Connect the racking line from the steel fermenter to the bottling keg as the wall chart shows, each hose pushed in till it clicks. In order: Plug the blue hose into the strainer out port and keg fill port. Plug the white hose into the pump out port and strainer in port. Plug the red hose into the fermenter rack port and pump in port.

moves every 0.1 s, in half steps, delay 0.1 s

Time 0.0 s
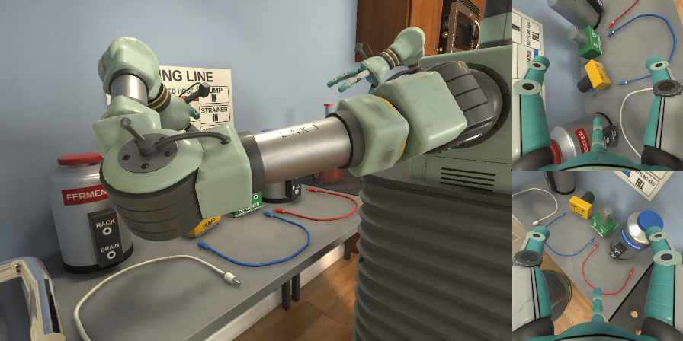C514 R566499484422562510533526591142t500418647i571541647m429541647e654511506 L457522417523564573582528450142t500582647i571459647m429459647e470519319

R503498499 L503498499
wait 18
B504500501
B515500505
B528500509
B537500512
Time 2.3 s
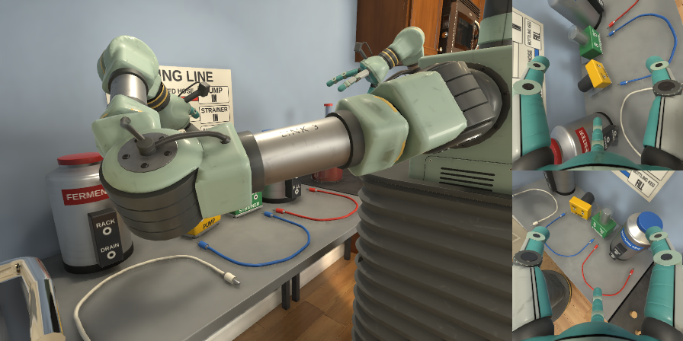C514 R565498485422562510532526591142t500418647i571541647m429541647e652511508 L456521417522564574582528451142t500582647i571459647m429459647e468519320

B539500513
B535499511
L507492493 B523499508
L513488487
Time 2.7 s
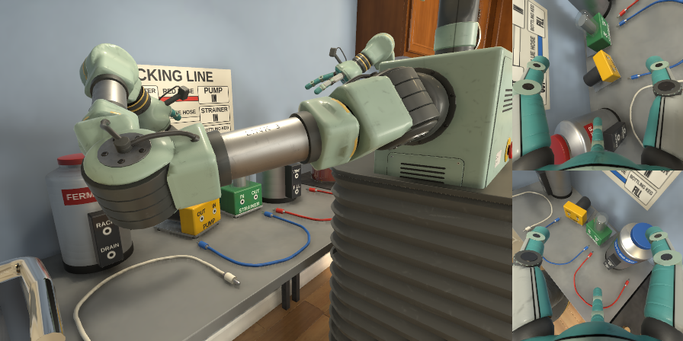C514 R549500497422563507529527592142t500418647i571541647m429541647e637511521 L442523426520564574584527453142t500582647i571459647m429459647e460519327

hold
hold
hold
hold
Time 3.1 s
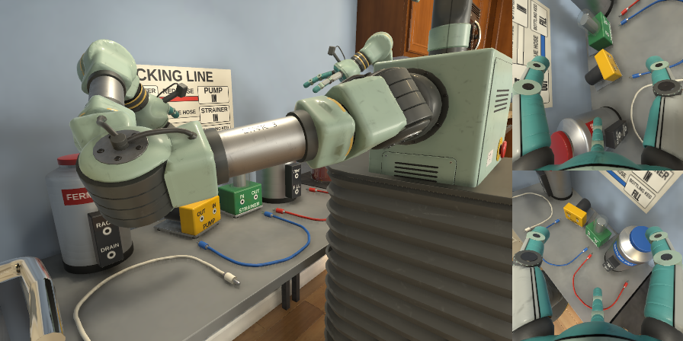C514 R549498496421562507528526592142t500418647i571541647m429541647e635510523 L443521424519564575584528454142t500582647i571459647m429459647e460519326

hold
hold
hold
hold
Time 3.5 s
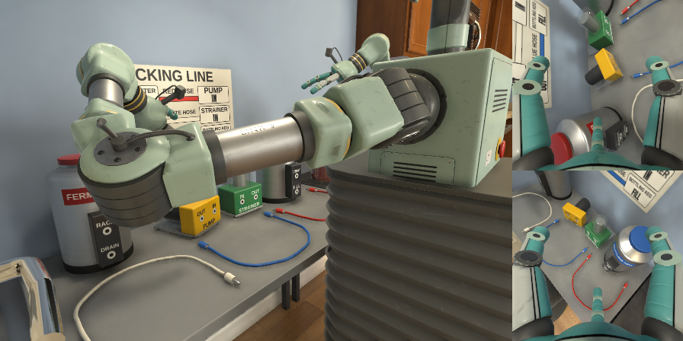C514 R547499498422562506528526592142t500418647i571541647m429541647e634511523 L441522426520564574584528454142t500582647i571459647m429459647e459519328

hold
hold
hold
R500506500496504499500t500502500i499499500m501499500 L504506501498504506500t500498500i498501500m502501500
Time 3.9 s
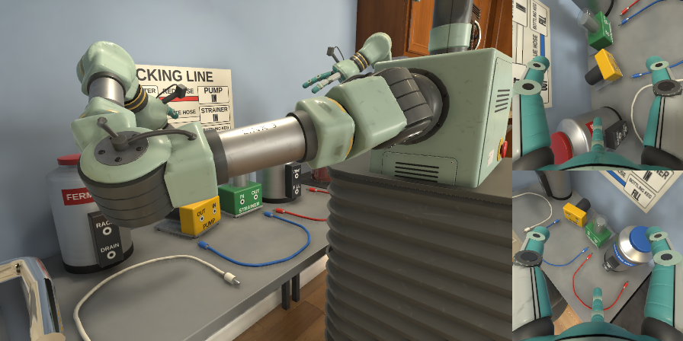C514 R548498497422562507528526592142t500418647i571541647m429541647e635511523 L442522425519564574584528454142t500582647i571459647m429459647e459519327

R498514496488510497500t500510500i492495500m508495500 L507516500495510511500t500490500i491505500m509505500
R493530496477520495500t500512500i490494500m510494500 L513534499490520522500t500488500i490506500m510506500
R487544494467530493500t500511500i490495500m509495500 L516552501485528533500t500489500i490506500m510506500
R480560494456540490500t500507499i491495499m509495499 L524570504479540543500t500493500i491505500m509505500
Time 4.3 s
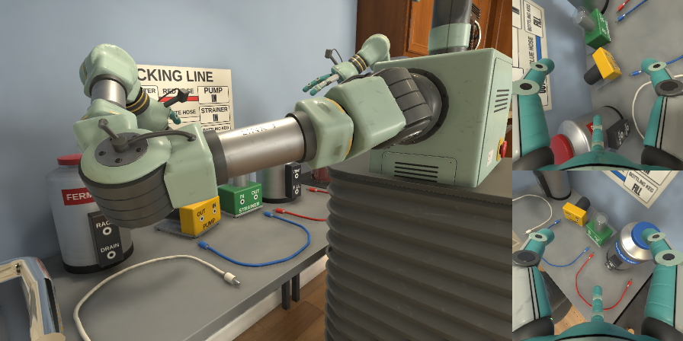C514 R548501497423564507533531589131t500427647i564536647m436536647e634512523 L442525425519567572580531449130t500573647i563463647m437463647e459520328

R477570492448548488500t500506500i491495500m509495500 L530582505475548548500t500494500i490506500m510506500
R475578491445552486500t500505500i491495500m509495500 L536590504472554551500t500495500i490506500m510506500
R473578490443556484500t500506500i490494500m510494500 L540592505473558549500t500494500i490506500m510505500
R470578488446558484500t500507500i490494500m510495500e442548493 L543594504472560546500t500493500i490506500m510506500
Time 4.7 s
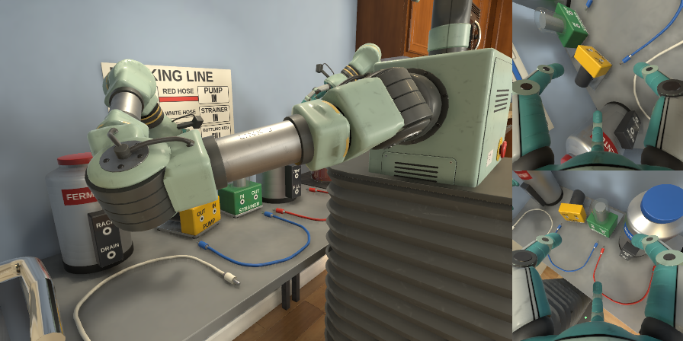C514 R544513496429571507556550566109t500435647i553531647m447531647e628517523 L446539425516580557554541427107t500564647i552470647m448470647e459523332

R468578486448560485500t500508500i490494500m510495500 L546594503470562542500t500492500i490506500m510506500
R468576484450562484500t500508500i490494498m510494499 L546594503468564539500t500492500i490506498m510506498
R468576484450562484500t500508500i490494494m510494495e454532489 L547594505467566536500t500492499i490506493m510506493e499540564
R466574483453564484500t500508500i490494490m510494491e464516493 L546592506468568531500t500491499i490506489m510506489e501544568
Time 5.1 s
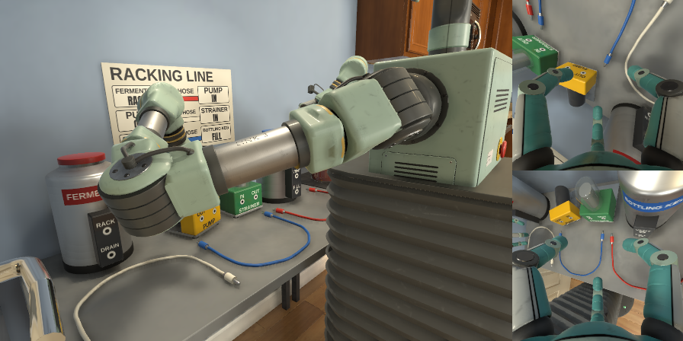C514 R538527494439579506577558524085t500444647i541524647m458524647e618525522 L453556426511592537513536408083t500556647i541477647m459477647e458528339

R466574483455566485500t500508500i489494488m512493487e467506495 L544594505467570529500t500491500i489506488m511506488
R467572481458568484500t500511494i496498494m509495490e463504495 L541596503467570524500t500488494i496502494m504502494
R467570481459568485500t500512491i496498495m504498494e459502493 L537596502468570520500t500488491i496502496m504502496
R468568479462568485500t500512489i497499498m502499498e461500494 L532588502474566514500t500489488
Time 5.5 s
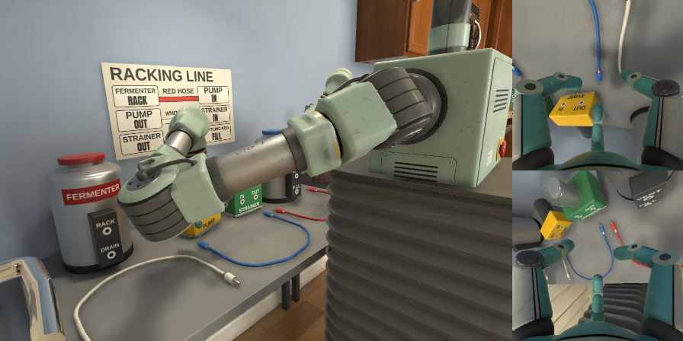C514 R532540491449586505583551477057t500455646i529516635m472516634e612527521 L460573426505599515469516406056t500544646i528484634m472484634e459535350

R468566479463570483500t500511493m503498499e458494494 L528578501481558511500t500490494i497501498m503502498
R470566480465572484500t500510499i491495496m510494496e456500490 L522558500488544507500t500491500i490505495m510506495
R471566479468572484500t500499500i499499499m500500501e454502489 L514538500493530503500t500501502i499500500m501500500
R471564479470574483500t500499497i501500500m498501501e453502488 L507520497496516502500t500501497
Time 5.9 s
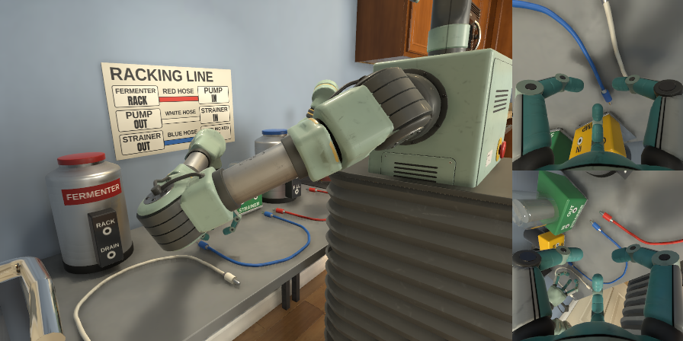C514 R527552488460591504569533436042t500470636i525515632m476514632e605526520 L465587426501600502438502422042t500530636i525485632m475486632e462544356

R473564480472574484500t500499496m495503502e452504485 L506510499499508502500t500501497i501500501m499499501
R475562479473576483500t500500498e452502485 Lt500498496i503499501m497499501
R477562480475576484500t500501499e454508482 L503498499500502500500
R479560481478576483500e454506482
